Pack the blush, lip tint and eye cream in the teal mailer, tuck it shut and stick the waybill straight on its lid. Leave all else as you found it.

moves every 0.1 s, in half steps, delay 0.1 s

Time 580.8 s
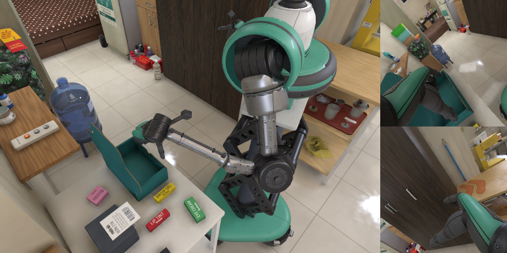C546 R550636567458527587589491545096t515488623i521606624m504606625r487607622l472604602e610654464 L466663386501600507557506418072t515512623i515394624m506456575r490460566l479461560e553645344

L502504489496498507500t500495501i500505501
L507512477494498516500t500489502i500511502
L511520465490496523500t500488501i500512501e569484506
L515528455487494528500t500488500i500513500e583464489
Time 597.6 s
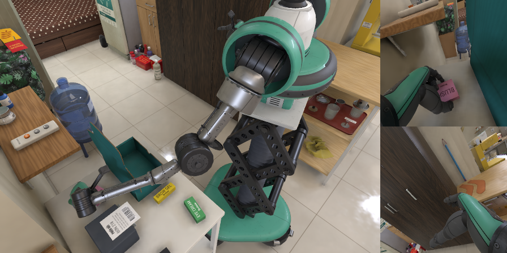C546 R550636567458527587589491545096t515488623i521606624m504606625r487607622l472604602e610654463 L412703360517594529587500450036t515488625i515417626m506456574r490460566l479461560e500637354

Lt500497500i500504500
Lt500497500i500504500
Lt500496500i500505500
Lt500499500i500502500
Lt500495499i500506499m500500499r500500499l500500499
Lt501490498i501510498m500500497r500500497l500500497
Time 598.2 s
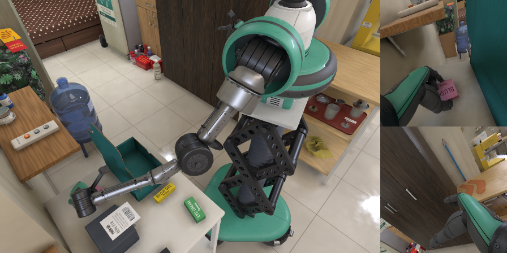C546 R550636567458527587589491545096t515488623i521606624m504606625r487607622l472604602e610654463 L412703360517594529587500450032t515486625i515422626m506456574r490460566l479461559e500637354

Ll501500497
Lt500489499i501511499m500500497r500500497
Lm500500497r500500497l501499498
Lm500500497l500500498
Lt501489499m500500497r500500497l500500498
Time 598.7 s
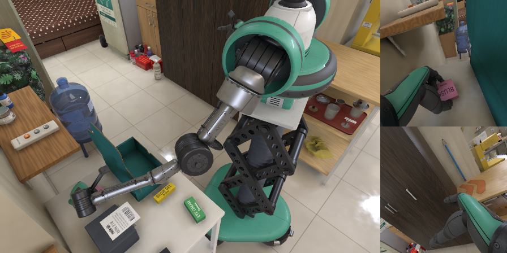C546 R550636567458527587589491545096t515488623i521606624m504606625r487607622l472604602e610654463 L412703360517594529587500450030t515485624i515423626m507456570r490460562l479461556e500637354

L500490497503498500500m500500497l500500498
L497474495504496498500m500500497r500499497l500499498
L494452492507494498500
L493430489510492498500m500500497l500499498
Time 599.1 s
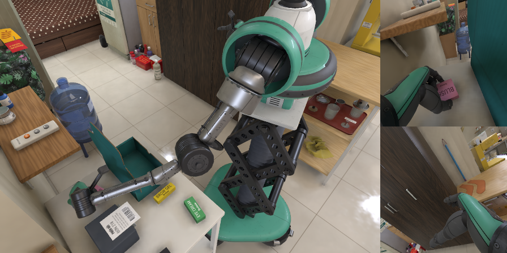C546 R550636567458527587589491545096t515488623i521606624m504606625r487607622l472604602e610654463 L411699359517593532588500452030t515484624i515423626m507456565r490459558l479460553e500637353

L492412488511490496500m500499498r499499498
L491400489512488495500
L494394492515486495500
L495392496515486495500r500498499l500499499
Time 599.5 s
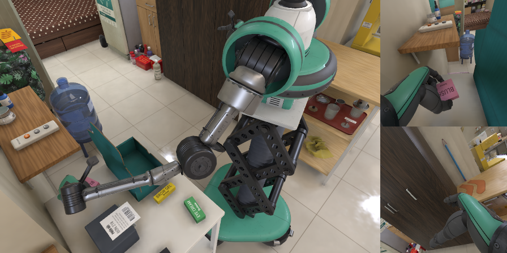C546 R550636567458527587589491545096t515488623i521606624m504606625r487607622l472604602e610654463 L409680357517590541591502459031t515484624i515423626m507455563r490458556l478459551e502636349

L499392502514488493500
L502392504514488493500
L507394511512486492500
L513396519512484492500
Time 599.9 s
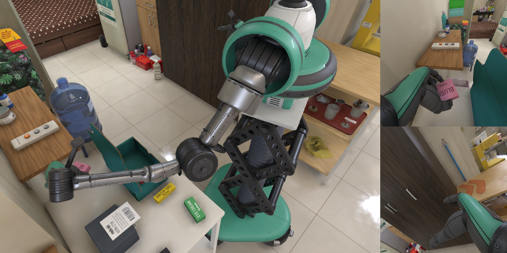C546 R550636567458527587589491545096t515488623i521606624m504606625r487607622l472604602e610654463 L409657358516585551595501469031t515484624i515423626m507455563r490457555l478458550e501635347

L518400528511484493500
L524404536509484492500
L532410546508482491500
L540420552505482491500
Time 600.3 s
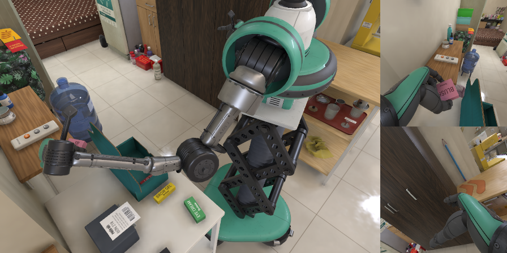C546 R550636567458527587589491545096t515488623i521606624m504606625r487607622l472604602e610654463 L413636365513580558598498481031t515484624i515423626m507455563r490457555l478458550e502636348

L547434559504480493500
L552448563502478491500e516524524
L553464564501476493500
L553482561498476496500
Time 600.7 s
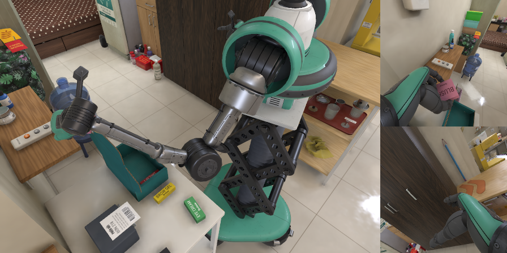C546 R550636567458527587589491545096t515488623i521606624m504606625r487607622l472604602e610654463 L421624376508579561600494495031t515484624i515423626m507455563r490457555l478458550e505639351

L553500558495476496500
L550514553494474498500
L546528547494472498500
L545542543491472498500
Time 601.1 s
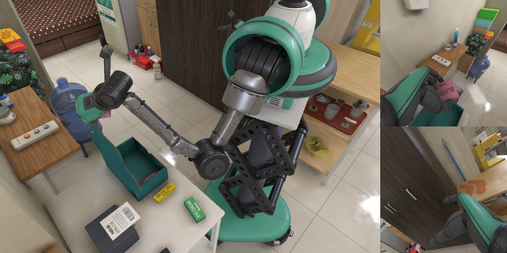C546 R550636567458527587589491545096t515488623i521606624m504606625r487607622l472604602e610654463 L433623389496581559598492517031t515484624i515423626m507455563r490457555l478458550e516647357

L540558537490472499500
L532570530489470501500
L523582522486470501500
L515594516486470501500
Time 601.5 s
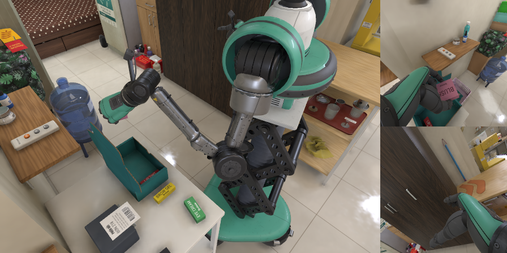C546 R550636567458527587589491545096t515488623i521606624m504606625r487607622l472604602e610654463 L441636396484585551592494539031t515484624i515423626m507455563r490457555l478458550e532652359

L508602509487472500500e571506503
L500606503487474500500e550496482
L491608498487478500500e533494480
L487608497489482498500e523500501
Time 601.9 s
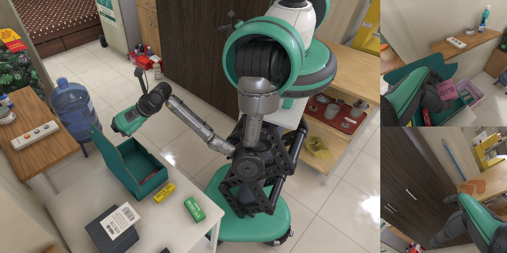C546 R550636567458527587589491545096t515488623i521606624m504606625r487607622l472604602e610654463 L442655398476589540583498555031t515484624i515423626m507455563r490457555l478458550e542652359

L483606496493486496500e512502510
L480604496493488496500e499502504
L478600495493488496500e485500495
L480592493494490495500e480500499
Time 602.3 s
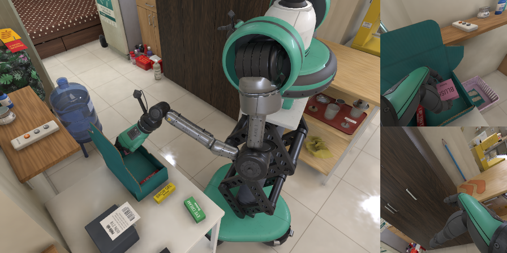C546 R550636567458527587589491545096t515488623i521606624m504606625r487607622l472604602e610654463 L438681396474592530576500565031t515484624i515423626m507455563r490457555l478458550e543652359

L482578493495494496500e484502507
L485560495497496497500e488504511
L490544497
L491530498498498499500
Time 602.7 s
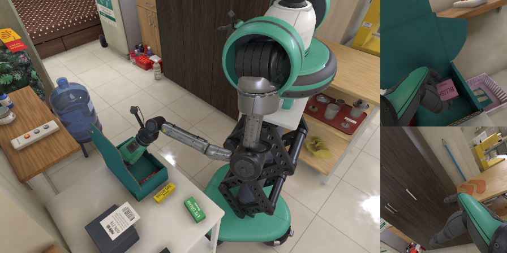C546 R550636567458527587589490545096t515488623i521606624m504606625r487607622l472604602e610654463 L434697395476593526573500568031t515484624i515423626m507455563r490457555l478458550e540653360

L493520499498498499500
L496516499
L498512499
hold
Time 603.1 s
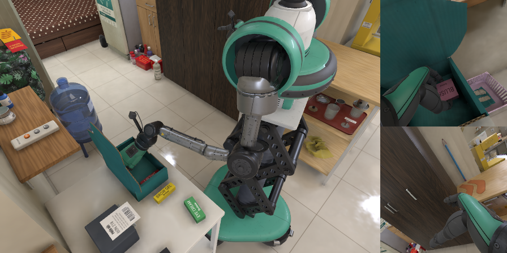C546 R550636567458527587589491545096t515488623i521606624m504606625r487607622l472604602e610654463 L433701395476594525573500569031t515484624i515423626m507455563r490457555l478458550e539653361

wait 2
Lt500492499i501508499
L500500500t500497500i500503500
Lt500501500i500499500
L500496500t500501500i500499500
L504480501493502502500t500502500i500498500
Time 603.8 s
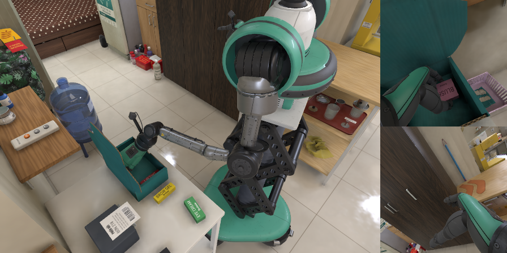C546 R550636567458527587589491545096t515488623i521606624m504606625r487607622l472604602e610654463 L433701395476594525573500569033t515486624i515421626m507455563r490457555l478458550e539653361

L510458503488504505500t500502500i500498500
L519436506481508510500t500505500i500494500m500500502r500501501l500501501
L525422505474510512500t500506500i500493500m500501505r500501502l501503503e511492478
L531412503468512512500m500500506r500502506l500501504
